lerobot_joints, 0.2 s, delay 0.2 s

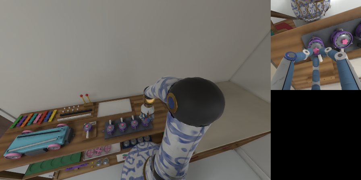R joints 12 4 7 133 0 44 -49, 364 -28 888, -1 1 -100, 73 69 0, 20, tips 0 -17 147, 16 9 147, -16 9 147. Torso joints 454. Base. Camera 22 132 1486, 73 -17 -66, -22 -98 0
{"j1.pos": 12.4, "j2.pos": 3.6, "j3.pos": 6.8, "j4.pos": 132.7, "j5.pos": 0.1, "j6.pos": 44.2, "j7.pos": -48.9, "grip.pos": 14, "thumb_x.pos": 0.0, "thumb_y.pos": -16.8, "thumb_z.pos": 146.8, "index_x.pos": 16.0, "index_y.pos": 9.4, "index_z.pos": 146.8, "middle_x.pos": -15.8, "middle_y.pos": 9.1, "middle_z.pos": 146.7, "t1.pos": 453.8, "forward.pos": 0.0, "left.pos": 0.0, "turn_left.pos": 0.0}

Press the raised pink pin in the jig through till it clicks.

{"j1.pos": 12.4, "j2.pos": 3.7, "j3.pos": 6.8, "j4.pos": 132.7, "j5.pos": 0.1, "j6.pos": 44.2, "j7.pos": -48.9, "grip.pos": 2, "thumb_x.pos": 0.0, "thumb_y.pos": -8.4, "thumb_z.pos": 146.8, "index_x.pos": 8.0, "index_y.pos": 4.6, "index_z.pos": 147.1, "middle_x.pos": -8.0, "middle_y.pos": 4.5, "middle_z.pos": 146.8, "t1.pos": 453.7, "forward.pos": 0.1, "left.pos": 0.1, "turn_left.pos": 0.0}
